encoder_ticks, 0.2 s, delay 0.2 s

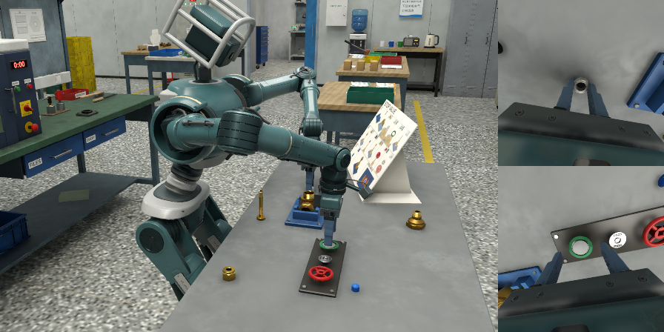R joints 109 44 -122 105 -81 69 -125, 448 -214 874, -1 0 -100, 1 -100 0, 71. L joints 106 52 -125 131 -97 68 -103, 327 202 839, -1 1 -100, 0 -100 -1, 26. Torso joints 348. Base. Camera 557 -1316 1434, -27 91 -32, 96 28 -1
3286,2551,657,3246,1124,2833,627,71,3249,2644,630,3538,941,2818,876,26,348,0,0,2048

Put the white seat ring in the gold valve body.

3280,2547,655,3241,1121,2830,629,71,3255,2646,634,3540,949,2823,875,22,348,0,0,2048
